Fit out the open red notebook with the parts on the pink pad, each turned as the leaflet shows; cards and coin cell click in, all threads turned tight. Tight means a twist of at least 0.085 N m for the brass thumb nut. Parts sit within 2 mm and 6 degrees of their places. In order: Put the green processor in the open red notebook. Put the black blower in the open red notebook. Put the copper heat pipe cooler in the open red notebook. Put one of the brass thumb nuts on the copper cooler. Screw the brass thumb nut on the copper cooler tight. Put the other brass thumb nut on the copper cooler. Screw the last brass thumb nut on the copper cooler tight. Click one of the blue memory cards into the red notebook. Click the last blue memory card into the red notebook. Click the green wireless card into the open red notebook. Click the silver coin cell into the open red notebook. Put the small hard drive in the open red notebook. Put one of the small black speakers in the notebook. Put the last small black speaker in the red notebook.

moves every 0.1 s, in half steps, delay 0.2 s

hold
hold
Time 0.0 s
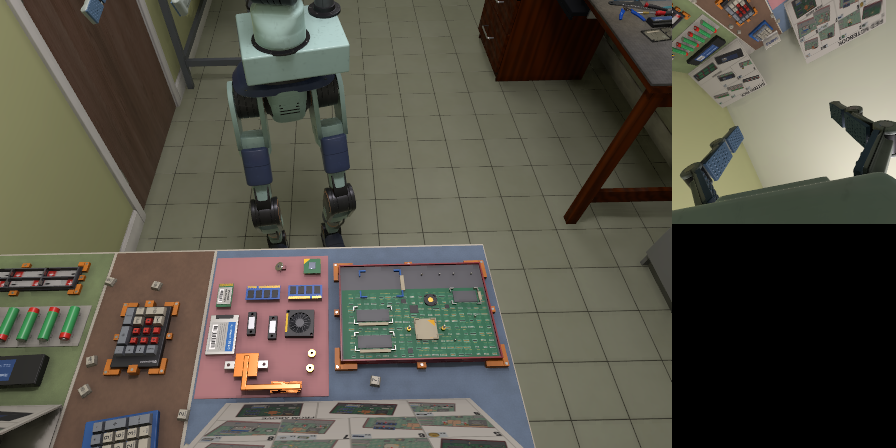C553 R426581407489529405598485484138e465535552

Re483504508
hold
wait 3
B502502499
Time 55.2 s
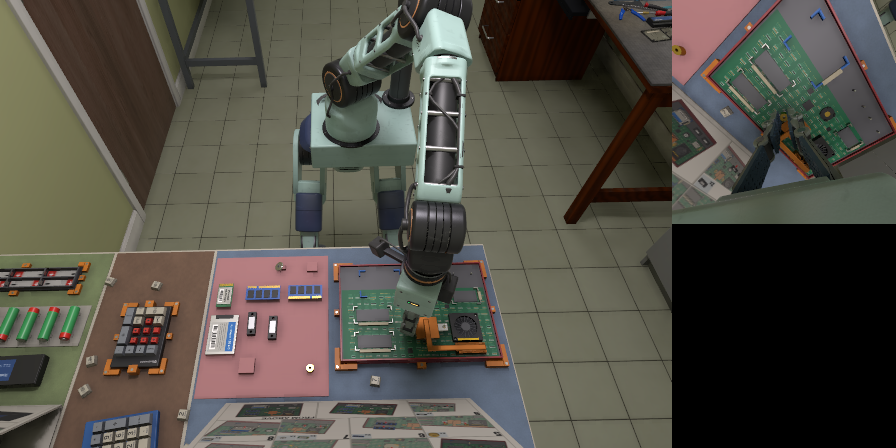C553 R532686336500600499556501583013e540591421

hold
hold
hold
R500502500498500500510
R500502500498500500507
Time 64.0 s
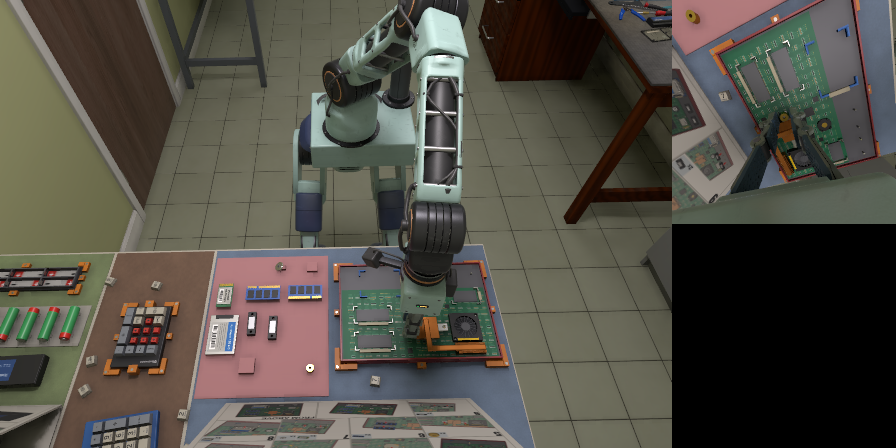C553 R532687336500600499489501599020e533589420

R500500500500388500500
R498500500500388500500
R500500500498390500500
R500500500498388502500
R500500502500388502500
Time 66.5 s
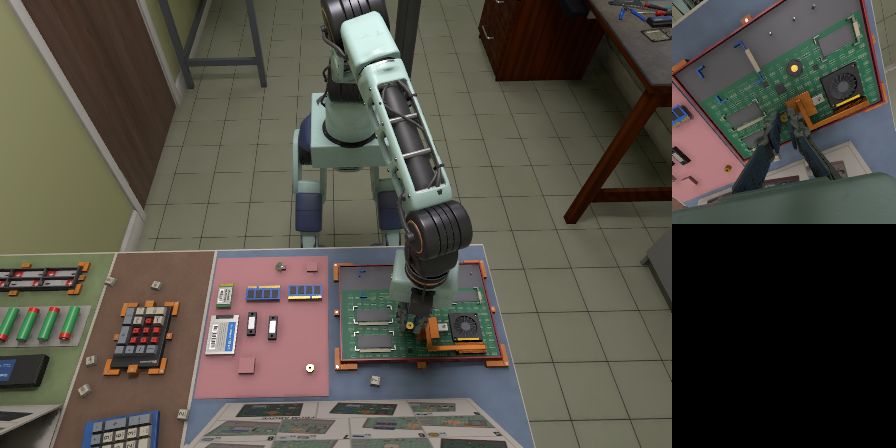C553 R532687336499600500598501481012e506588415

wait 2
R500500500500542498500
R500500500500586498500
R500500500500602500500
R500500500500604500500
R498498500500604500500
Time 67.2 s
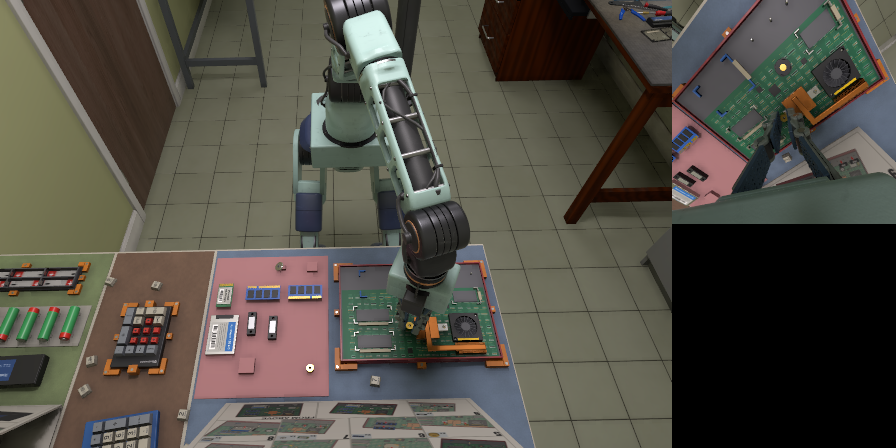C553 R532687336500600500582500443012e509587416

R498498500500604500500
R498498500500604500500
R498498500500604498500
R498498500502604498500
R498498500502604500500
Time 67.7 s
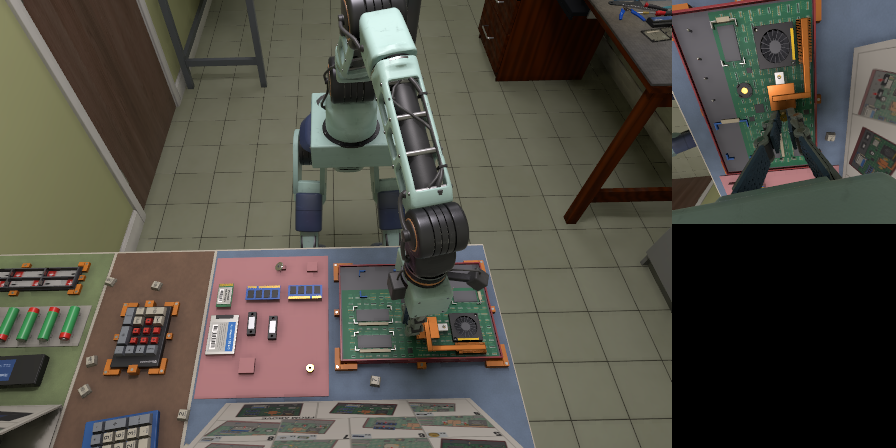C553 R532687336500600500498500400012e515587417

R498498500502604500500
R498498502500604500500
R500498502500604500500
R500498502502604500500e530502505
R500498502502604500500
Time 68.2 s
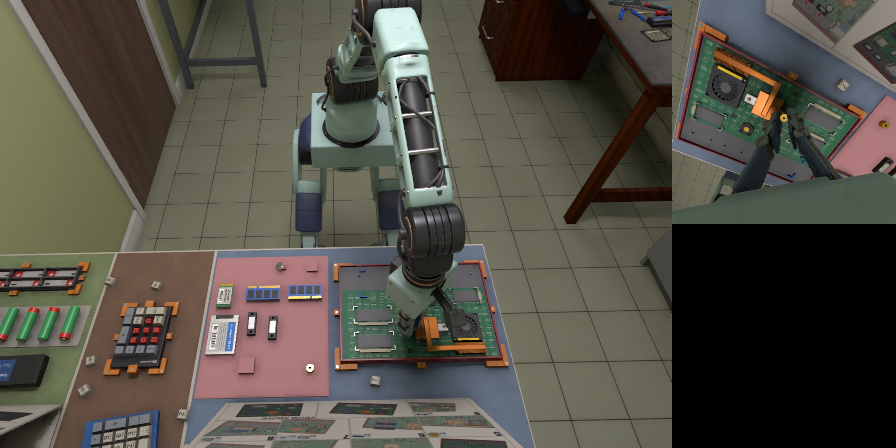C553 R532687336501600500416500446012e520586418

R500498502500602500500
R500498502500604498500
R500498502500604498500
R500498500502604498500
R500500500502604498500
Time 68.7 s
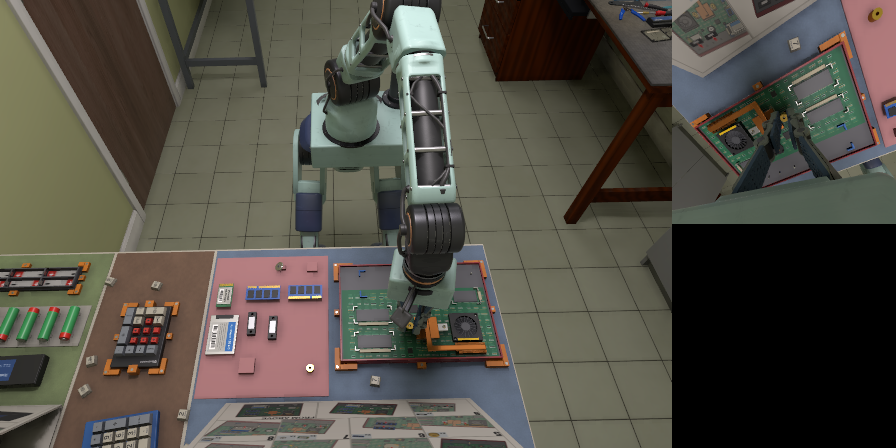C553 R531687336501600499408501540012e527587420

R500500500500602500500
R502500500500604500500
R502500500500602500500
R502500500500602498500e532512503
R500500500500604498500
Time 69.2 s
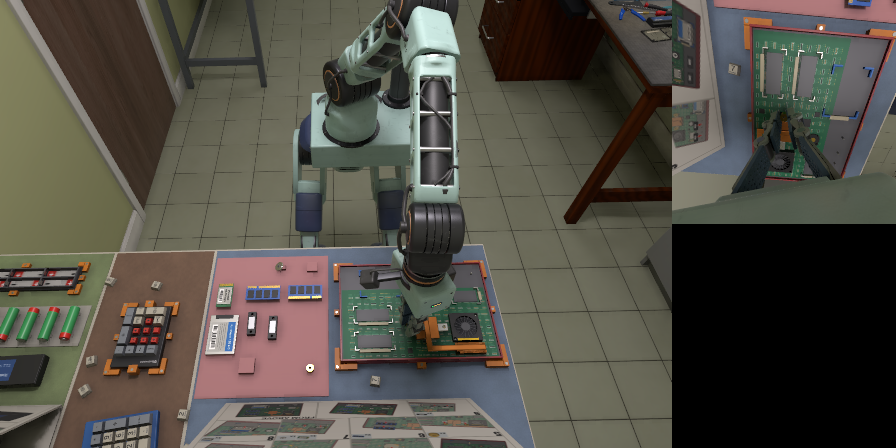C553 R531687336500600499482501598012e534589420

R500500500500604500500
R500500500500604500500
R500500498500596500500
R500500498500560500500
hold
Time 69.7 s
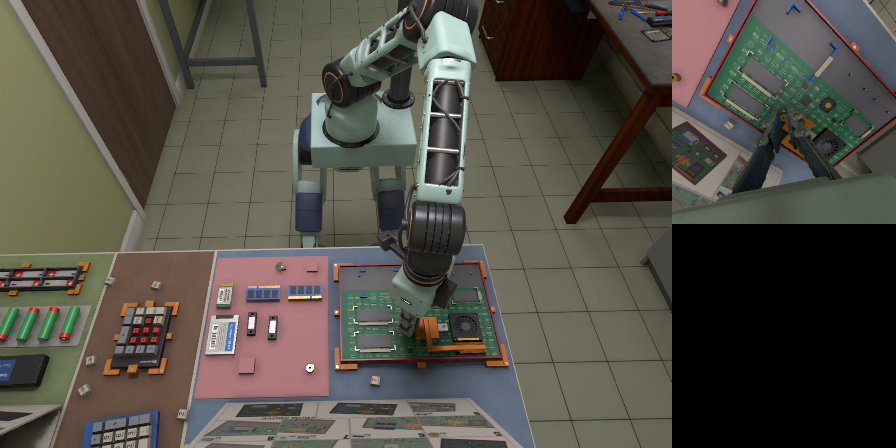C553 R532687336499600499571501570012e542593421

R500500498500502500500
hold
R500500498500500500510
R500500498500500500508
hold
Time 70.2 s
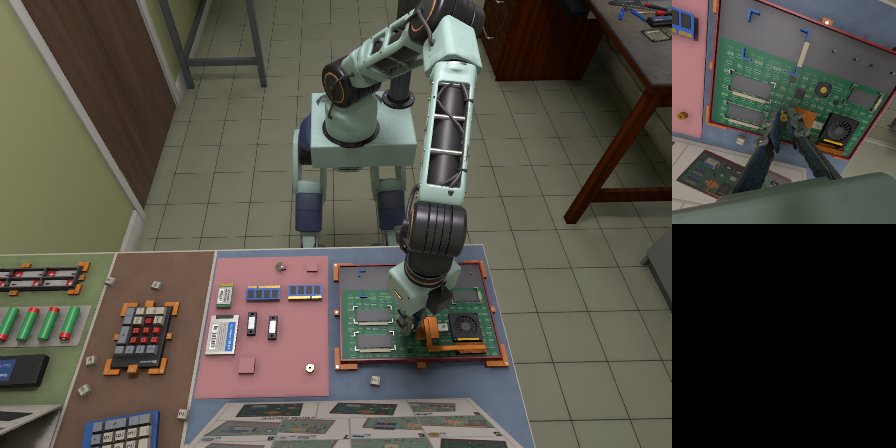C553 R532687336499600500583501556012e542593420

hold
hold
hold
R500500500500490500500
R500500500500450500500
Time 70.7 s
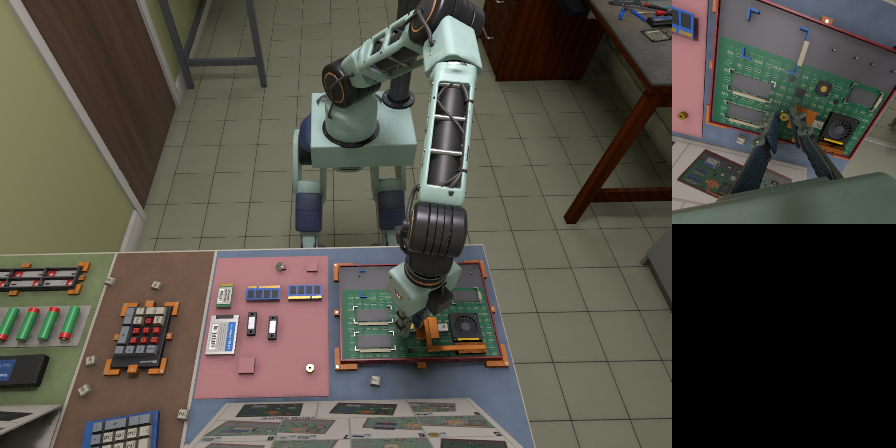C553 R532687336499600500583501556020e542593420

R500500500500408500500
R498500500498388500500
R500500502498386500500
R500500502500384502500
R500500500500384502500
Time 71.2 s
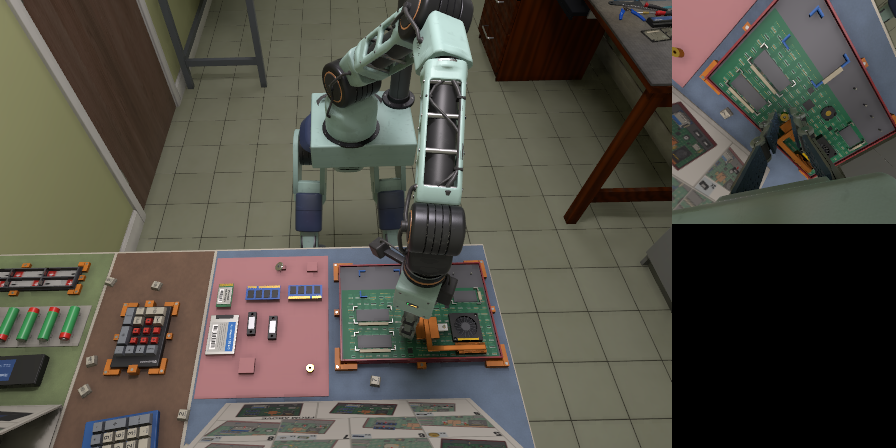C553 R532687336500600499518501598020e536590420

R500498498500386500500
R500498500500386500500
R500500500498384500500
R500500500498384500500e480494499
R500500502500384502500
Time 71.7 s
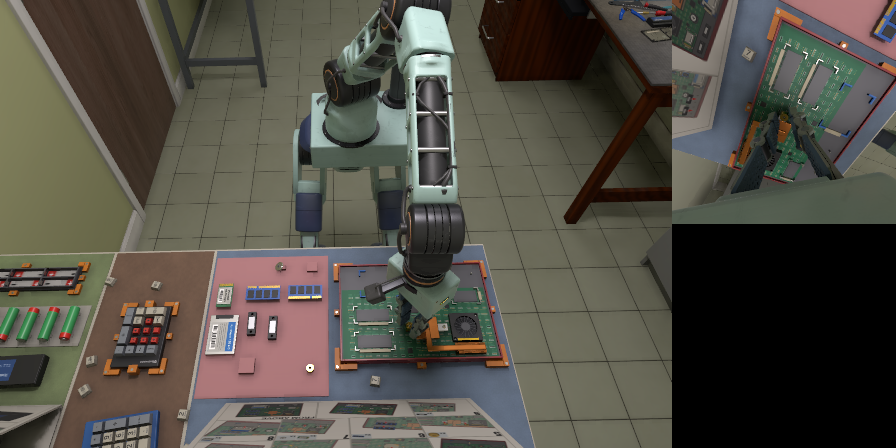C553 R532687336500600499421501562020e527587420

R502502500500384502500
R500500500500386502500
R498500500500386502500
R500500500500384500500
R500500500500384500500
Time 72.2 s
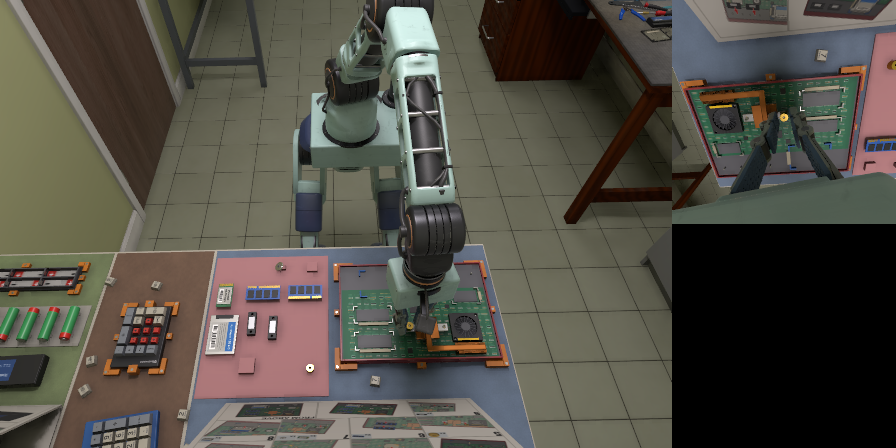C553 R532687336500600500409500458020e521587418

R500498500500386502500
R500498500500394502500
R500500500500434500500
R500502500500478498487
R502500500500496500500
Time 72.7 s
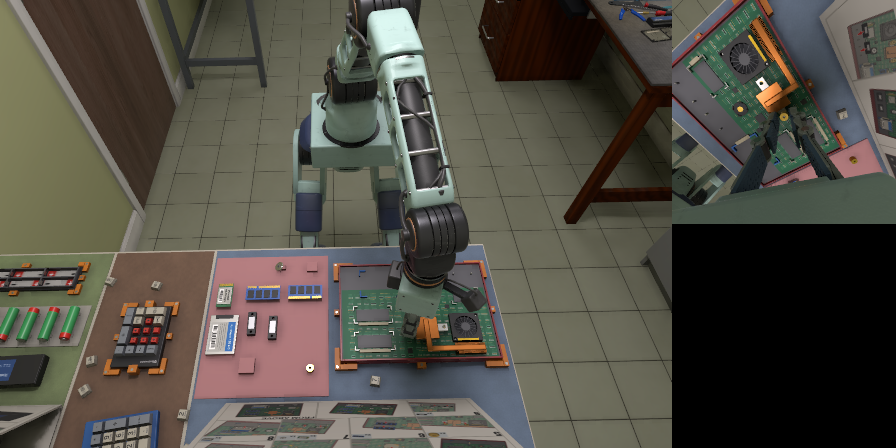C553 R531687336500600501480501402020e515587417

R500500500
hold
hold
hold
R500500500500540498500
R500500500500580498500
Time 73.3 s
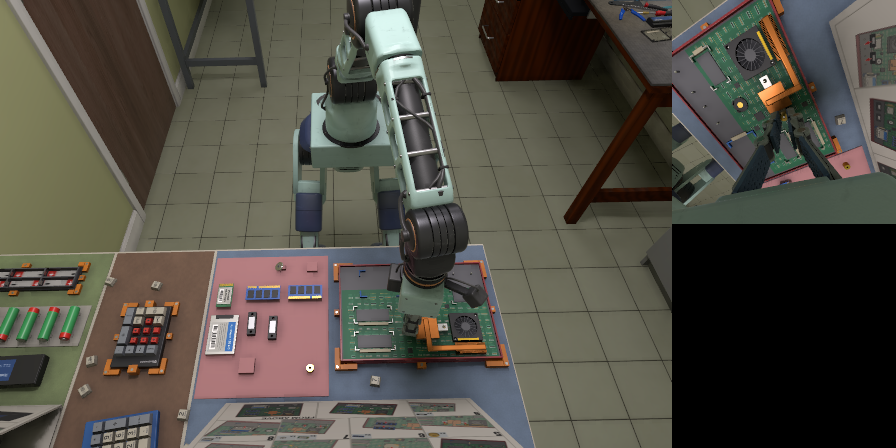C553 R532687336500600501482501402012e515587417

R500500500500594500500
R500500500500594500500
R500500500500594500500
R500500500500594500500
R500500500500594498500
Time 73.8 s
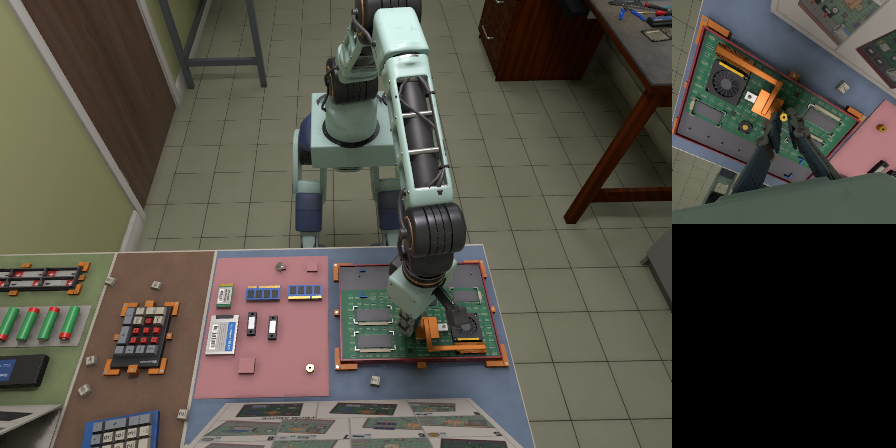C553 R532687336501600500420500440012e520587418

R500500500500594498500
R500500500502594498500e528504503
R500500500502596500500
R500500500500594500500
R500500500500590500500
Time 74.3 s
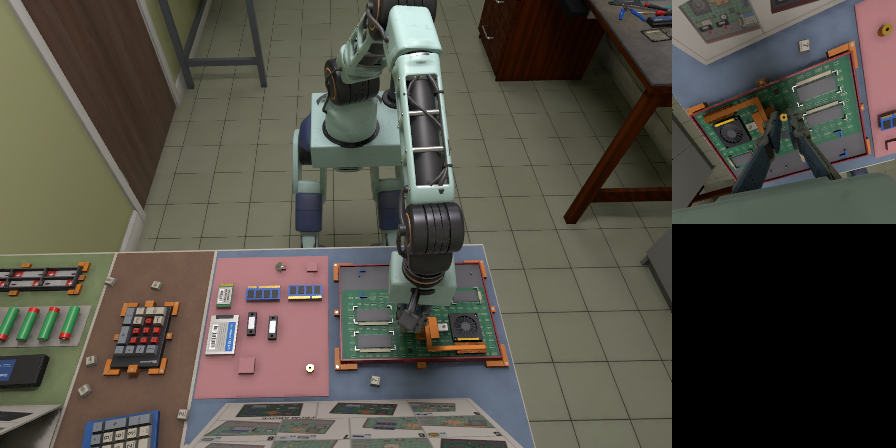C553 R532687336501600500403501526012e527587419

R500500500500576500500
R500500500500562500500
R500500500500554500500
R500500500500552498500
R500500500500552498500
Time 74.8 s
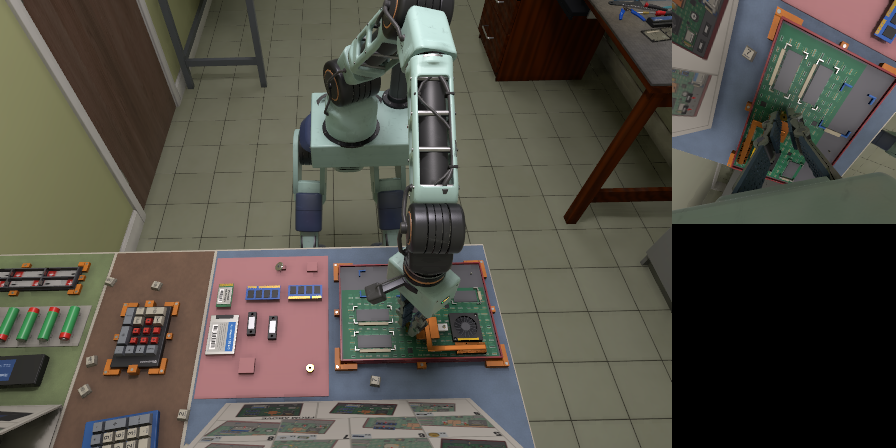C553 R532687336500600499444501583012e531588420

R500500500500552500500
R500500500500550500500
R500500500500550500500
R500500500500552500500
R500500500500550500500
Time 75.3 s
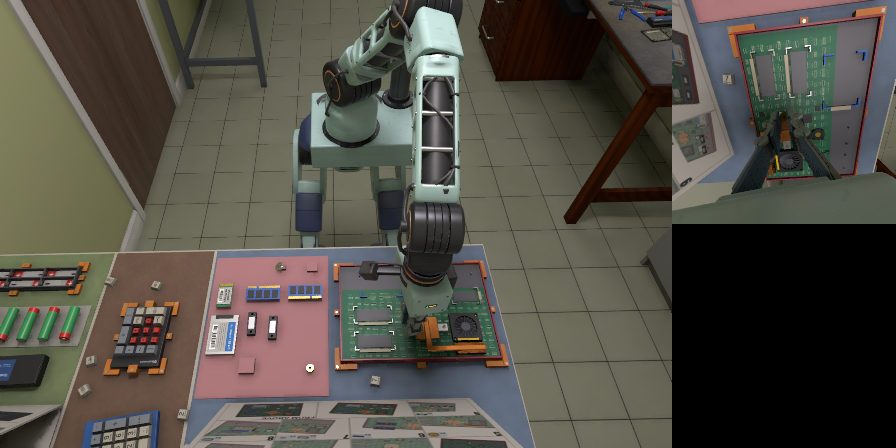C553 R532687336500600499490501599012e534589420

R500500500500536500500
R500500500500524500500
R500500500500520500500
R500500500500492500500
hold
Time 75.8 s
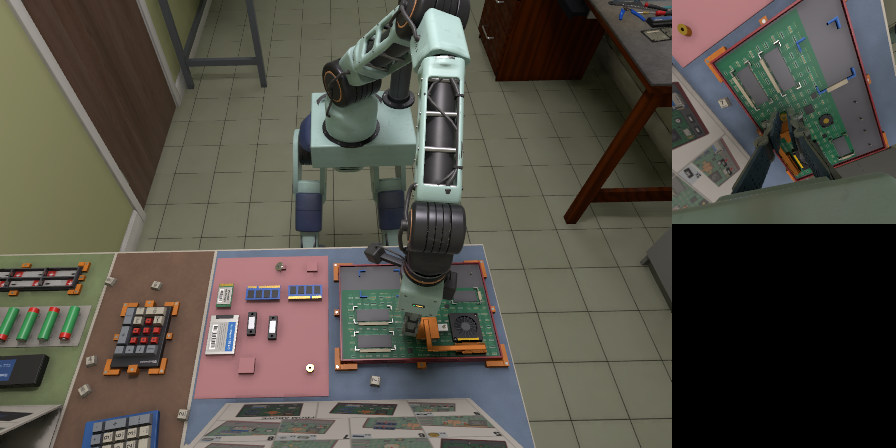C553 R532687336499600499525501597012e537590421

hold
hold
hold
R500500500500500500510
R500500500500500500506
hold
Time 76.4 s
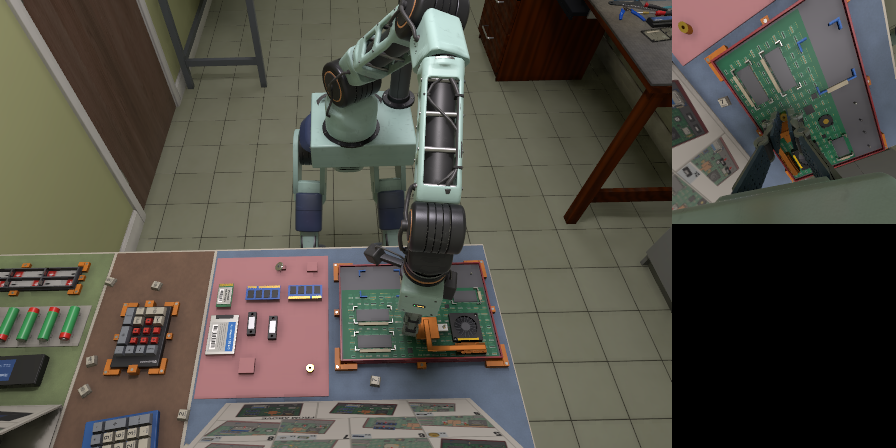C553 R532687336500600499520501598014e536590420

hold
R500498500
R500494500
R498488500500498500500
R490484496500492500500
R478482491500484500500
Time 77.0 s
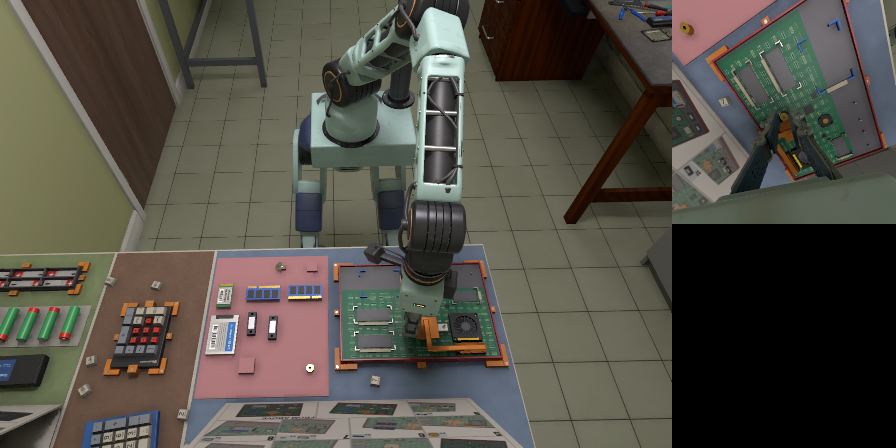C553 R532686336499600499519501598018e536589421

R461480486500470500500
R445480480500456500503
R427488473500442500500
R414494466500432500500
R406498464500426502500
